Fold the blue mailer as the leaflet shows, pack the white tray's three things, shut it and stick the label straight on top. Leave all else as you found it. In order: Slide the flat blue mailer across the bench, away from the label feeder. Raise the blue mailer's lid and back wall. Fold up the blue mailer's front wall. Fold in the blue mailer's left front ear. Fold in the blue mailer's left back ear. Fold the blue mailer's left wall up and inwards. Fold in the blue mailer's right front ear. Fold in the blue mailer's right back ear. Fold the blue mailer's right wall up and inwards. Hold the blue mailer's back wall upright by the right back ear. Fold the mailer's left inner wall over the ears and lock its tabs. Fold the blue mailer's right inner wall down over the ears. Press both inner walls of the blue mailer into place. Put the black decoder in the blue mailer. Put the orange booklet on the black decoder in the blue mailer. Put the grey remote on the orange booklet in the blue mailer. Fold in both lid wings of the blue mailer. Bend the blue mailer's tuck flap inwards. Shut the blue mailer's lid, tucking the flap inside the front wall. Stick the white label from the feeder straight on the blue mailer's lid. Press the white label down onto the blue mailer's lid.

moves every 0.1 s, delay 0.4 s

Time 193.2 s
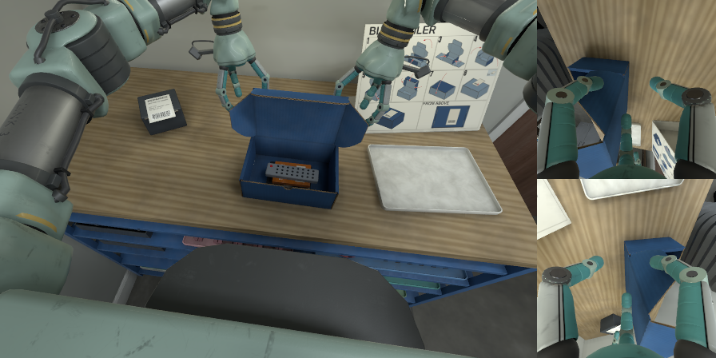C556 R551597366481597485437476426074t500455647i539523647m461523647e590539309 L482597377513597480462524590074t500545647i539478647m461477647e433545331 E507555

R483500480506523502500 L510500476505477497500
R482501481508524503500 L512501476507476495500
R482503479512519505500 L512503474510481491500
R483507476516513507500 L510506472513487488500i499498499
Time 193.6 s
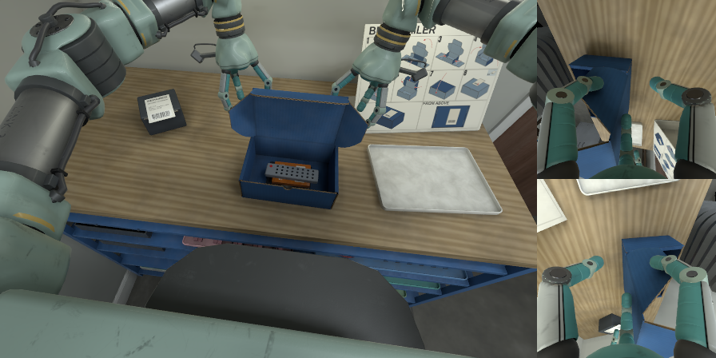C556 R547597363481597487435478427074t500455647i539523647m461523647e594540307 L484597372515597482460522589074t500545647i539478647m461477647e427548330 E507555

R486510473520505509500i498501500 L505510470517494485500i498498499e459546481
R490514470524500511500 L500514469520500483500
R493517469526495512500 L497517469521505481500i499497500
R495519470527492511500 L495520470522508482500
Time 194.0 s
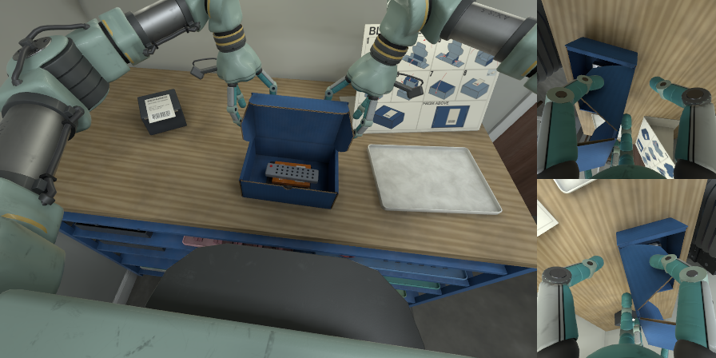C556 R542598357477597501421482442074t500455647i540522647m461523647e603545302 L488598366523597495442518579075t500545647i540479647m461477647e417556327 E507555

R497522472525491510500i498503500 L494522473521509483500i499496501
R498522475522491508500i498503499m501500499 L494523475519509486500
R499517481516493505500 L495517482514507491500
hold
